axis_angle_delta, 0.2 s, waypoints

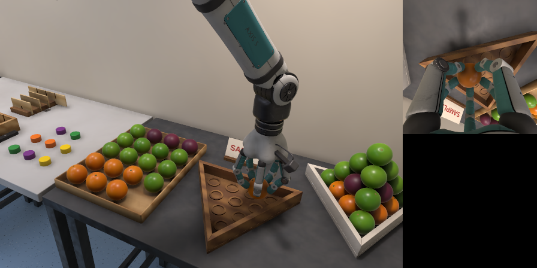R 683 -121 945, 0 1 -100, -28 96 1, 43, tips 0 -30 146, 28 -9 146, 17 23 146, -18 25 146, -30 -10 146. Base. Camera 194 -467 1404, 57 66 -49, 77 -64 4

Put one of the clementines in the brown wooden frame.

position: 0.0 0.0 -0.4; rotation: -0.41 -0.33 -0.85 0.7; gripper: 2.9; thumb: 0.0 1.1 -0.4; index: -1.2 0.4 -0.5; middle: -0.8 -1.1 -0.6; ring: 0.8 -1.3 -0.6; little: 1.5 0.6 -0.7
base: 0.1 0.0 0.0
